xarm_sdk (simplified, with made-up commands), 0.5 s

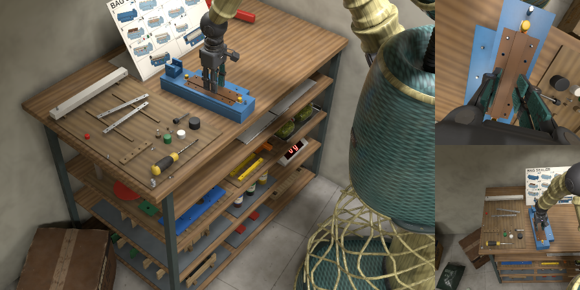R 588 -376 88, 0 0 -100, 56 83 0, 32. Base. Camera 601 1130 1276, -1 -71 -70, -100 1 0
arm.set_servo_cartesian([588.1, -375.7, 88.0, -180.0, -0.2, 145.6])
arm.set_gripper_position(246)
base.move(0.0, 0.0, 0.0)

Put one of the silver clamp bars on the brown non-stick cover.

arm.set_servo_cartesian([663.3, -353.5, 97.2, -180.0, -0.2, 167.1])
arm.set_gripper_position(284)
